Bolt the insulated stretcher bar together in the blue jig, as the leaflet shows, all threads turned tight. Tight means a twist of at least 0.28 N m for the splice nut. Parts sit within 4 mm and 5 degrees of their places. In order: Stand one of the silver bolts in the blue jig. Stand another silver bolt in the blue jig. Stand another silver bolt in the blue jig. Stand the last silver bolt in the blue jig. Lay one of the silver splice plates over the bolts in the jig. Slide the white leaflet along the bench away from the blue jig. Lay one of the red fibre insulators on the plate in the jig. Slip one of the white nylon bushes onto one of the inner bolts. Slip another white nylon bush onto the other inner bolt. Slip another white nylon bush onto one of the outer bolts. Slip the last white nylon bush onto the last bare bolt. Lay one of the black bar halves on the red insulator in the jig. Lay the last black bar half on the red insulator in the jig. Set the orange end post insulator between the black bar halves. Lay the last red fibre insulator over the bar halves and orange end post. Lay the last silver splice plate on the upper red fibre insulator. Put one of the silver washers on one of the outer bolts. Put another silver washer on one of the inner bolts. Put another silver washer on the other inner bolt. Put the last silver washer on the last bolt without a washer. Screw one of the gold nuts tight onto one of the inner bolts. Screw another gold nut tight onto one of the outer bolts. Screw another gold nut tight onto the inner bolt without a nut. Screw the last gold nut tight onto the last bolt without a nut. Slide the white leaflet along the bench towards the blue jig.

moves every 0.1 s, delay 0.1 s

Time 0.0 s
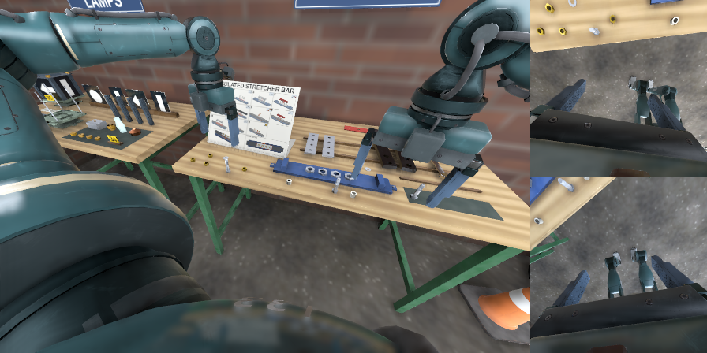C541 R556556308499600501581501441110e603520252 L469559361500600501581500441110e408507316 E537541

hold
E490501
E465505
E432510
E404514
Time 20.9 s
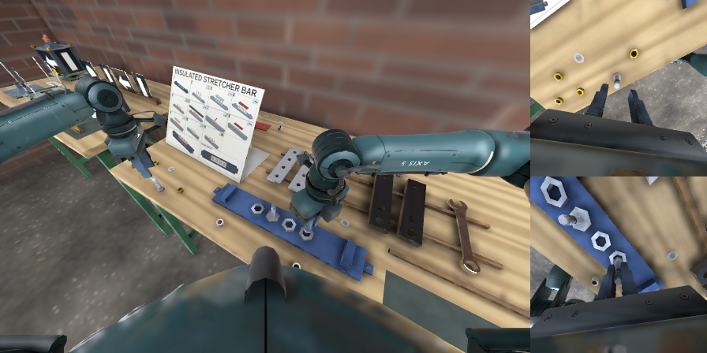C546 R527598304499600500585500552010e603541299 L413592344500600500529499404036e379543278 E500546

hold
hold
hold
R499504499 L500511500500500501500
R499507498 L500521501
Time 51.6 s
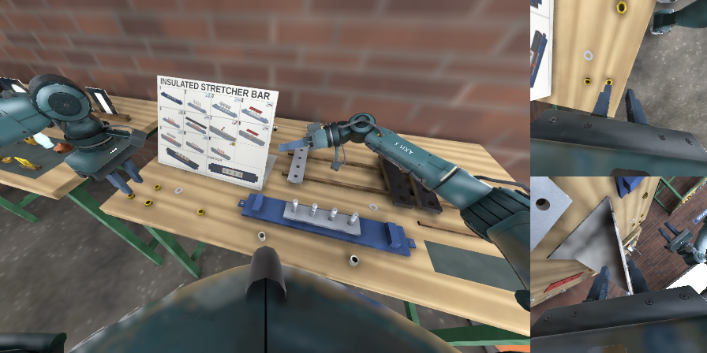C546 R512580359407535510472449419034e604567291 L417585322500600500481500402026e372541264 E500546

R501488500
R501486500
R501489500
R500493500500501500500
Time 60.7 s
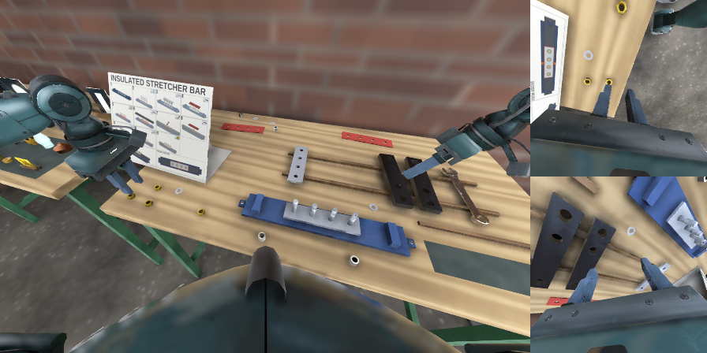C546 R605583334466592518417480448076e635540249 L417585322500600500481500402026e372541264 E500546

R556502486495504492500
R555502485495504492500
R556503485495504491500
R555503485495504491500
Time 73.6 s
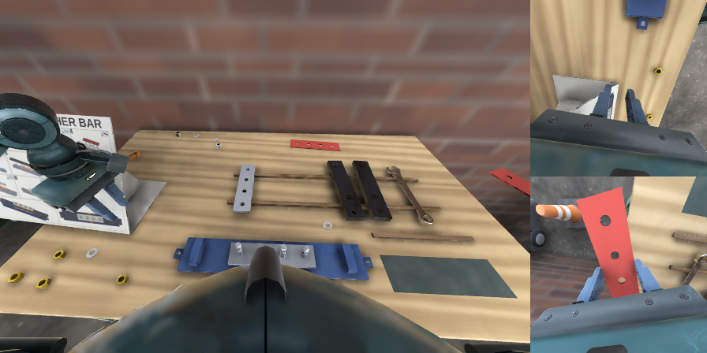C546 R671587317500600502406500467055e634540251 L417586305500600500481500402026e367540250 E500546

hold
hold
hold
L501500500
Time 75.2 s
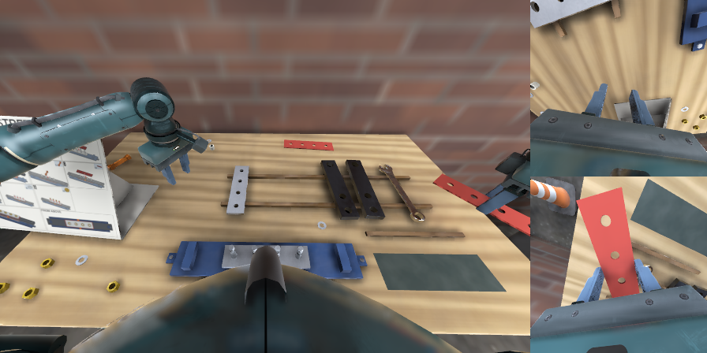C546 R626588312500600502421501439055e636537237 L443589341484598508450499413040e394544294 E500546

R444501496499488500500 L516504554505513505500
R443501496500488500500 L510504556505513506500
R444501495500489501500 L503504557505513505500
R445501495500489501500 L497504557506512504500
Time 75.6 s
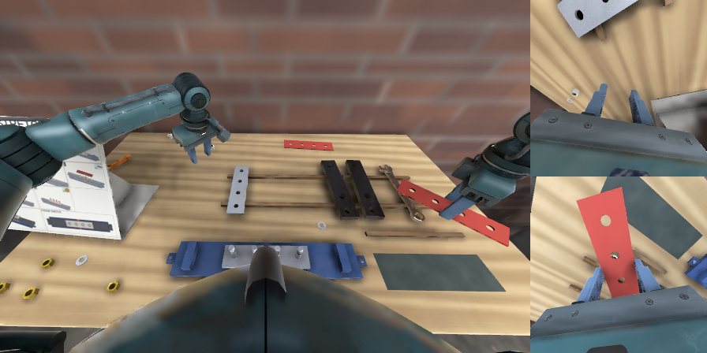C546 R602588310500600501433501426055e635539243 L449591365478596517435499424040e409544304 E500546

R444501496500488501500 L492504558506512504500
R444501496500488500500e494508535 L489505557506512504500
R445501495500489500500e489508540 L488508555506511504500
R445501495500489500500e484509545 L489513550506510503500
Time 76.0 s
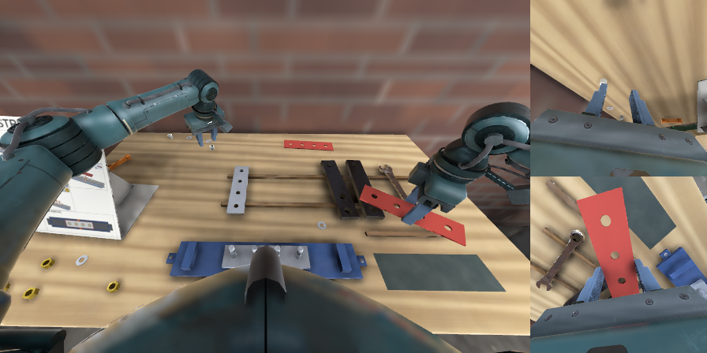C546 R575589307500600501448501414055e632543258 L445594392476593530421500438040e423544310 E500546

R445502495500489501500e481510546 L492518534504507502500
R444501496500488501500e474510550 L495520519503504502500
R445501495500488500500e469509550 L496513508
R445501495500489500500 L498505503
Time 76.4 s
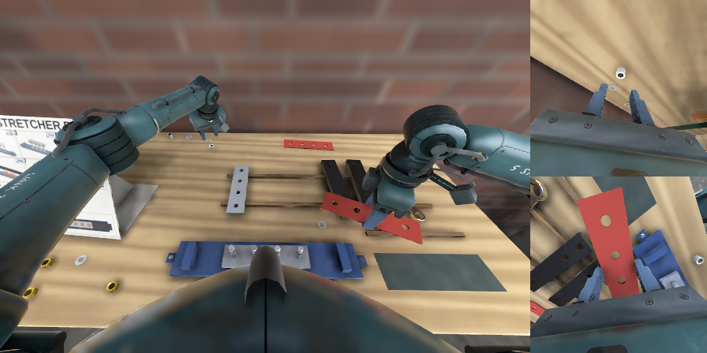C546 R553589305499600501462501407055e621547280 L443600401476591535417500444040e432546311 E500546

R445501495500489501500
R446501495500489501500
R445501495500489500500e450497540
R445501495500489500500e450490535
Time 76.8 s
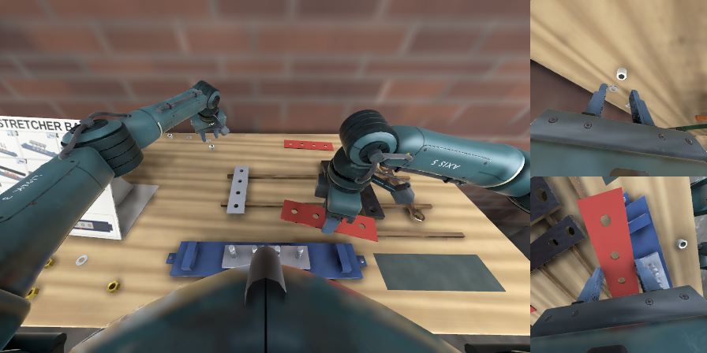C546 R529590303499600501478500402055e601549299 L442601402476590535417500444040e432547311 E500546

R445501495500488501500e448491529
R447501495500489501500
R458501496500491501500
R470501498500494501500
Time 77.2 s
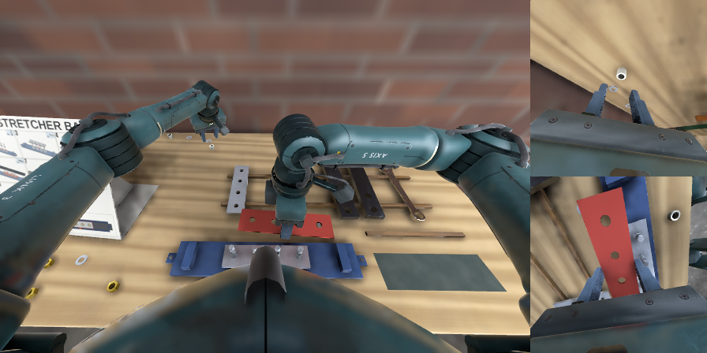C546 R506590300499600500495500400055e579546309 L442601402476590535417500444040e432547311 E500546

R484500499500497500500
R495500500500499500500
hold
hold
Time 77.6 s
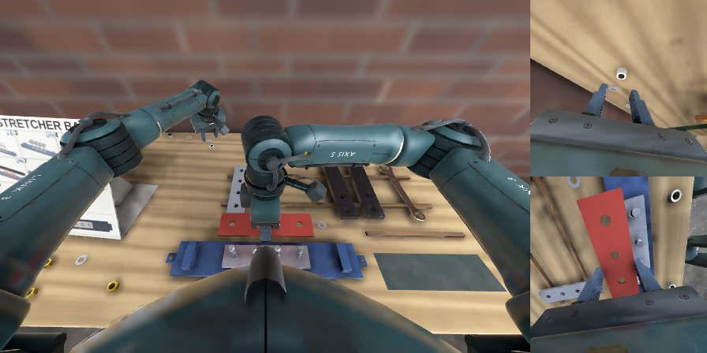C546 R501591300499600500499500400055e575547311 L442601402476590535417500444040e432547311 E500546

hold
hold
R500502490
R500504480
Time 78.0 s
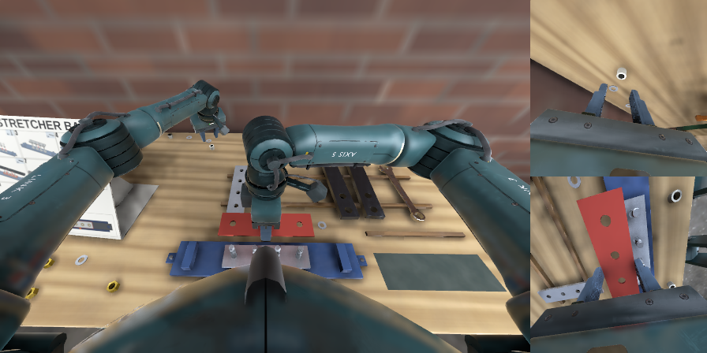C546 R501591298499600500499500400055e575547310 L442601402476590535417500444040e432547311 E500546

R500504477
R500504479 L500501500
R501503485 L499507500
R501502491 L499515500
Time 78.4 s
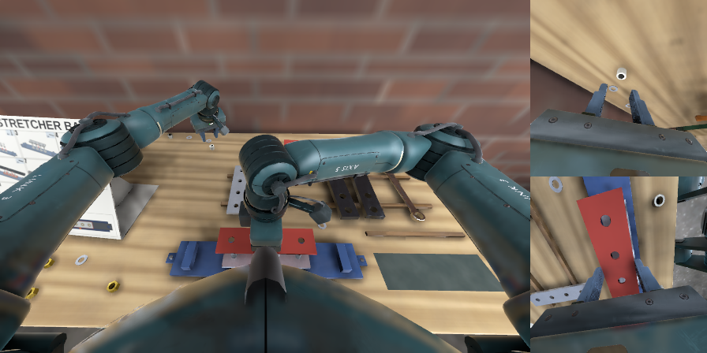C546 R501593289499600500499500400055e573548311 L442603402476590535417500444040e432547311 E500546

R500503496 L499520500499500499500
R499504499 L500521500
R500505500 L500518500
R500505500 L500514500
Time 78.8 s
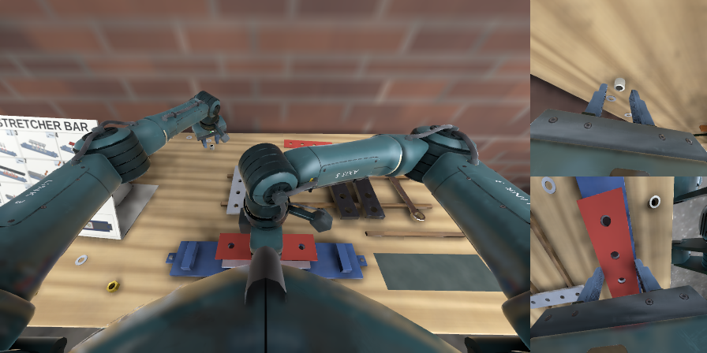C546 R501595289499600500499500400055e573549311 L442611402477591535417500444040e435551311 E500546

R500505500 L500507500
R500504500
R500503500
hold
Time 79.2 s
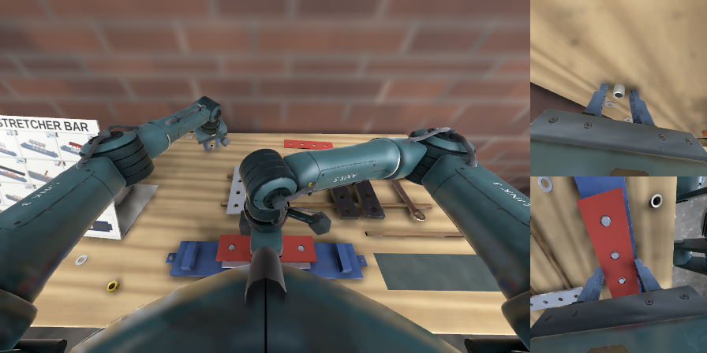C546 R501596289499600500499500400055e573550311 L442612402477591535417500444040e435552311 E500546

hold
L500500500500500500460
hold
hold
hold
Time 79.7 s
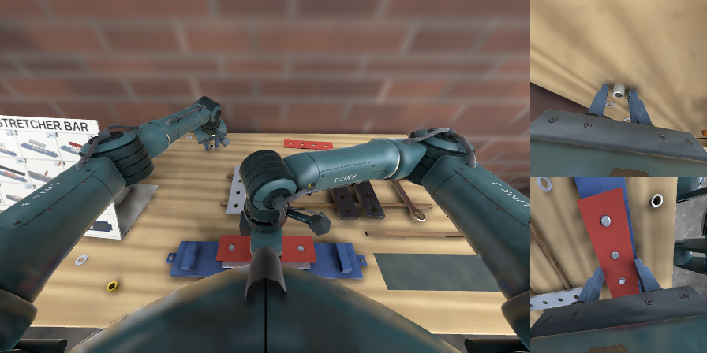C546 R501596289499600500499500400055e573550310 L442612402477591535417500444021e435552311 E500546

hold
hold
hold
hold
R500508500
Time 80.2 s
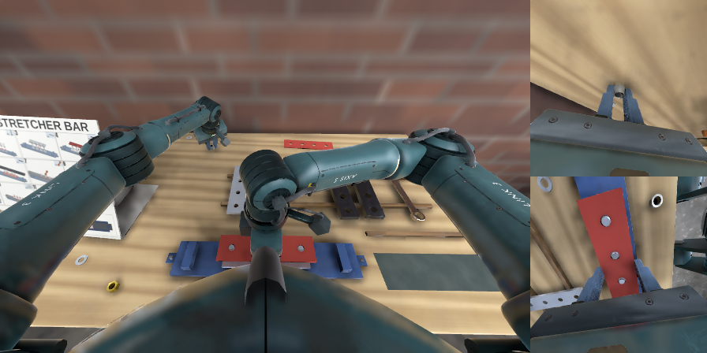C546 R501597289499600500499500400055e573550310 L442612402477591535417500444018e435552311 E500546

R500517500
R500520500
R500519500
R501514500
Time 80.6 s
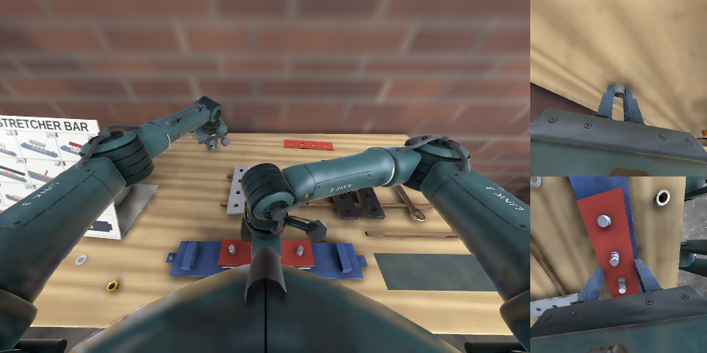C546 R501605289499600500499500400055e573555310 L442612402477591535417500444018e436552311 E500546

R500509500
R500504500
R500501500500500500513
hold
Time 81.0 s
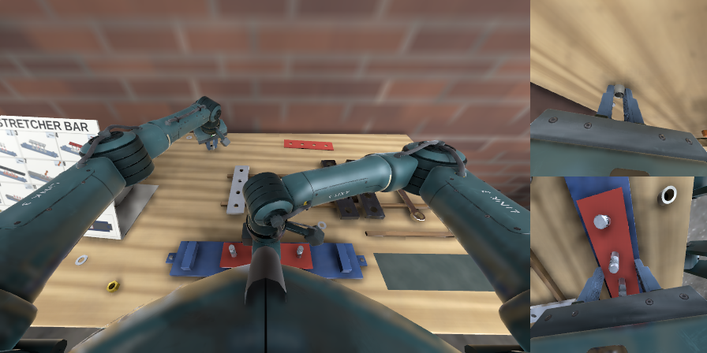C546 R501606289499600500499500400061e574556309 L442612402477591535417500444018e436552311 E500546

hold
hold
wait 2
R502487500 L500487500
R506474501 L500473499
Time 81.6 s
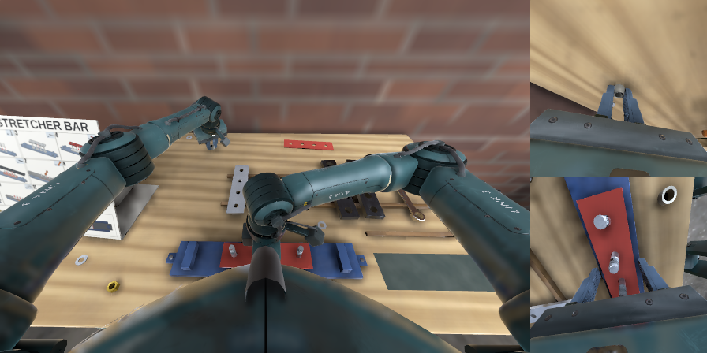C546 R501603289499600500499500400068e574555309 L442609402477591535417500444018e435551311 E500546

R517469503 L501464495499499500500e487481500
R530471506 L505463489498497499500e486480500
R541480508 L512467477496492497500e483483498
R548488509 L518475465494488495500e481488497
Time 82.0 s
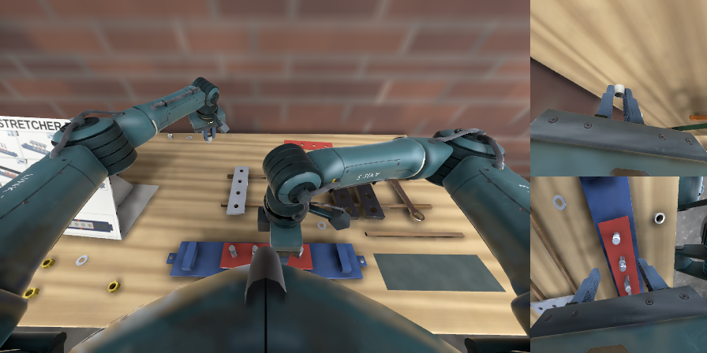C546 R516593292499600501499500400068e587548307 L446595395477593529422501437018e428544311 E500546

R551493509 L521486458492486494500e483493496
R552494510 L522493454491485493500
R552494510 L524497452491484492500
R552495510 L524499452492484491500
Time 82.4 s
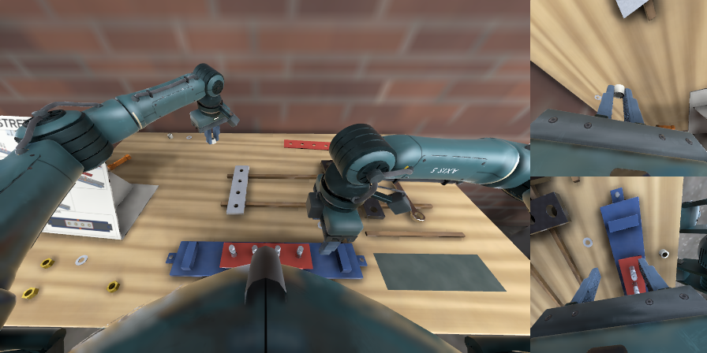C546 R535590296498600501499501400068e611545292 L454591378482597516436501423018e420543309 E500546

R552495511 L524499453493483491500
R552495511 L524498454494483492500
R552494510 L523499456496482494500
R552494510 L522499459497482495500e492506496
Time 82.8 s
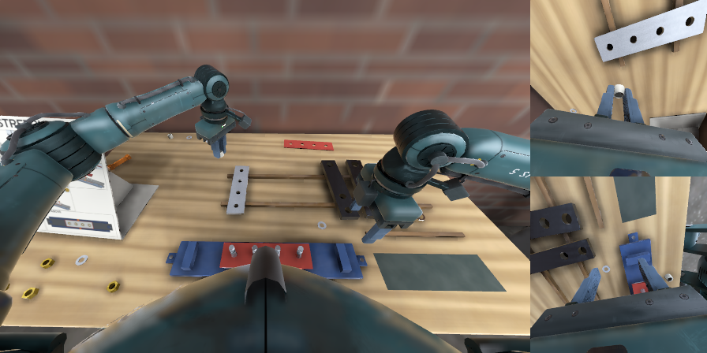C546 R561587301499600501499501400068e627543270 L466590356491599505460501408018e415546307 E500546

R551495510 L521500462498481496500e496504498
R550495510 L519500464498481497500e497499499
R540496508 L517500467499481499500e498493500
R528497505 L515500471500481502500e502488502
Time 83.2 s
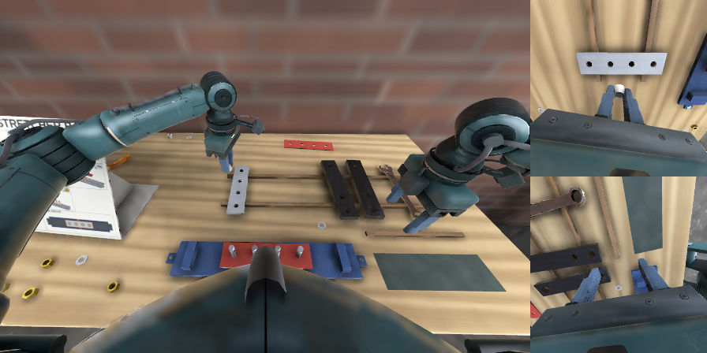C546 R579585305499600501499501400068e634540253 L473590342493600502484501401018e413546306 E500546

R515499503 L512501474500481504500e507487504
L511500476499481504500e508487504
L510500477499482504500e510485505
L510501477499482505500e511483504
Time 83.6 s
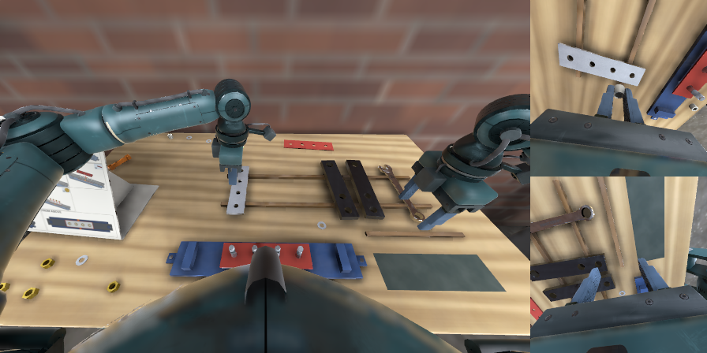C546 R583585306499600501499501400068e634540250 L479590332487599498512500401018e416540307 E500546

L511500477499481505500e512483504
R500499500 L511499477499481505500
L510500476498482505500e514494504
L510501476498482505500e513488503
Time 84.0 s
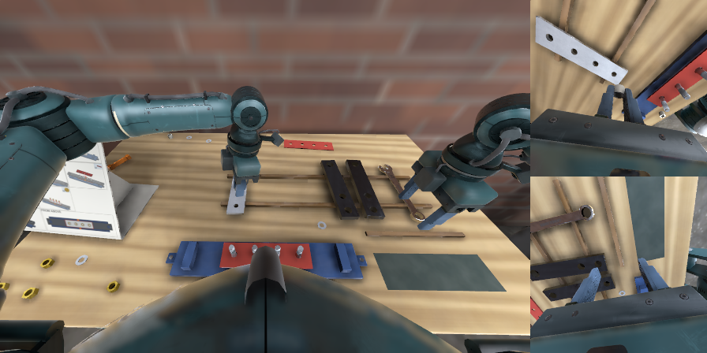C546 R583585305499600501499501400068e634540251 L483590321480598492539500408018e422534309 E500546

L511500477498482505500e514489503
L511500476497482504500e513497503
L511500476496482504500
L511500476496481504500
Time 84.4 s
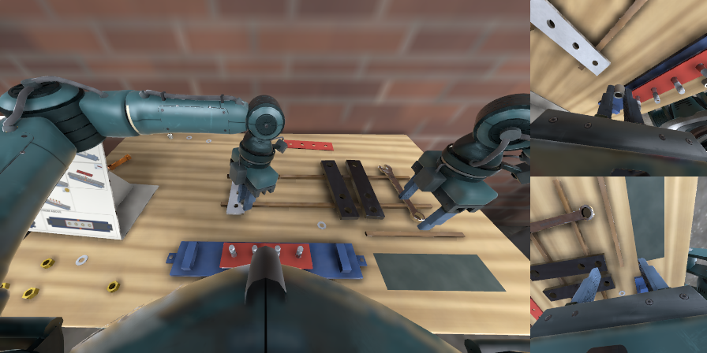C546 R583585306499600501499501400068e634540251 L488590311477596482563500422018e427532311 E500546

L512500476496481504500
L512500476496482503500
L511500476496482503500
L511500477496483503500
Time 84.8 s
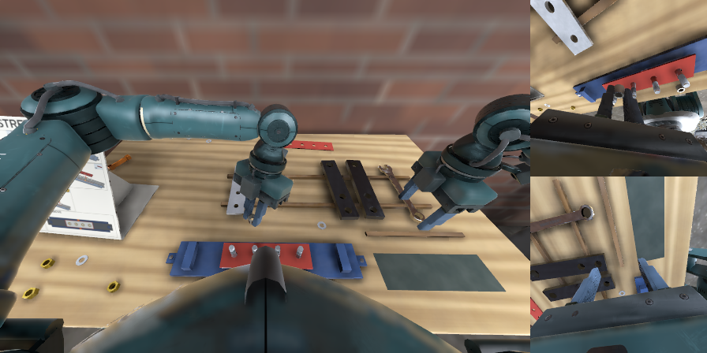C546 R583585305499600501499501400068e634540251 L494590301479593470582500443018e431534311 E500546

L510500481496486502500
L507500487497490501500
L503500493499494501500
hold
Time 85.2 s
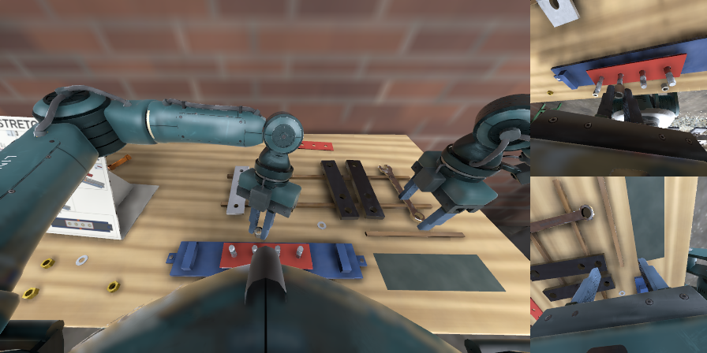C546 R583585305499600501499501400068e634540251 L497590294482591463590501456018e433535312 E500546

L500500500500500500500
hold
hold
L496503493
L493506486
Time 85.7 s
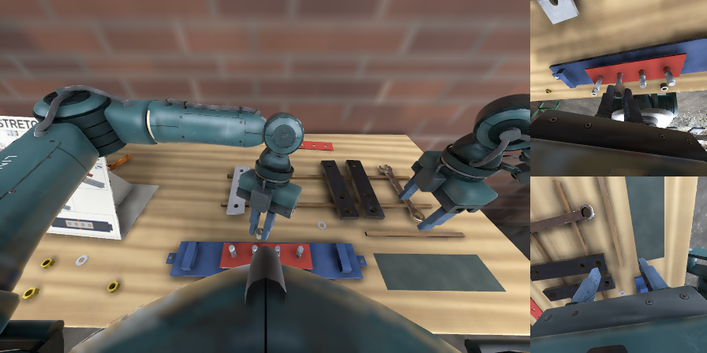C546 R583585305499600501499501400068e634540250 L496591293482591463590501456018e432535312 E500546

L494505487
L497503492e496498499
Re500500500 L499504497499500500500
L499504499
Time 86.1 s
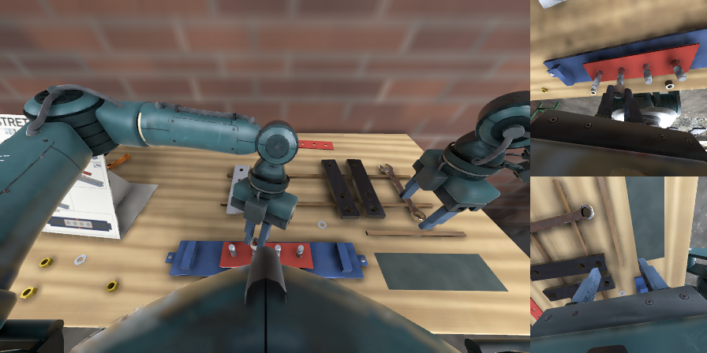C546 R582584306499600501499501400068e634540251 L495592289482591463590500457018e430535311 E500546

L500505500
L500507500
L501505501
L500504500
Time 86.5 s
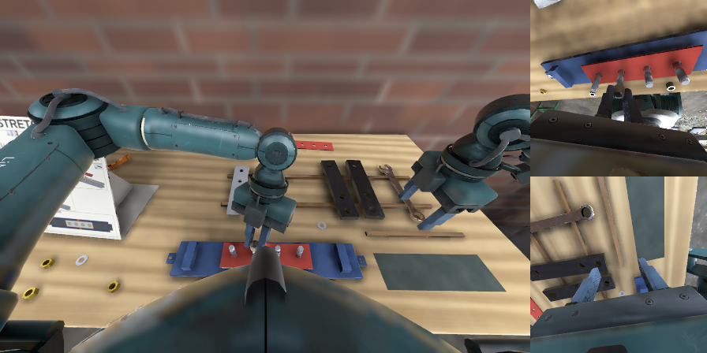C546 R583585305499600501499501400068e634540250 L495595289482591463590500456018e431536311 E500546

L500503500
hold
L500500500
hold
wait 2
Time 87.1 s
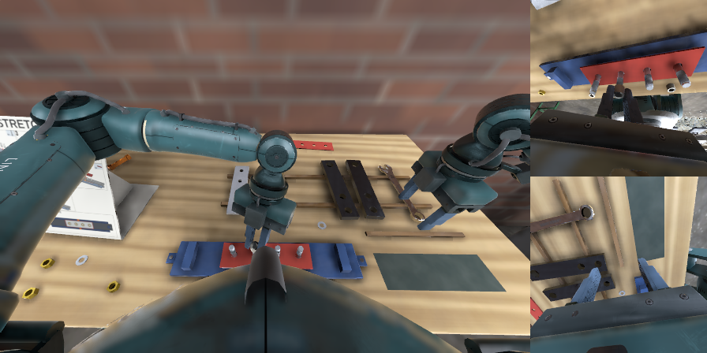C546 R583585305499600501499501400068e634540251 L495595289482591463590500456018e431536311 E500546

L500508500
L500516500
L500519500
L500517500
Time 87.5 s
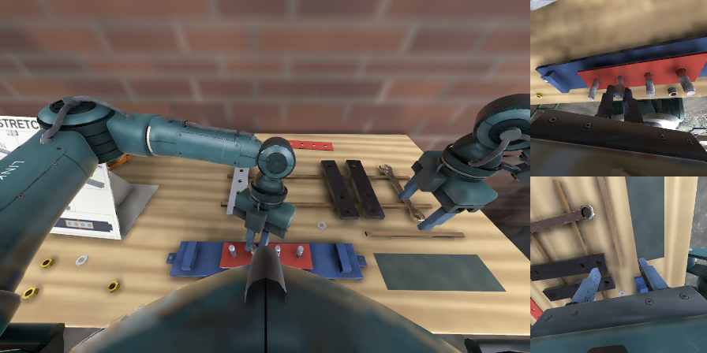C546 R583585305499600501499501400068e634540250 L494602289482591462590500457018e431539312 E500546

L500512500
L500507500
L500504500
L500501500500500499512
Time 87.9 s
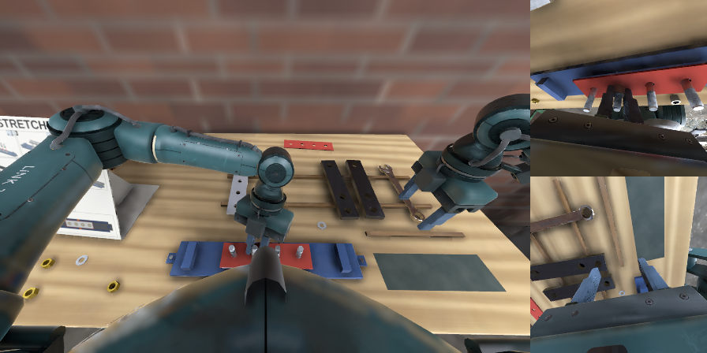C546 R583585305499600501499501400068e634540251 L494605289482591463590500456018e431542312 E500546

hold
L500500500500500500500
hold
hold
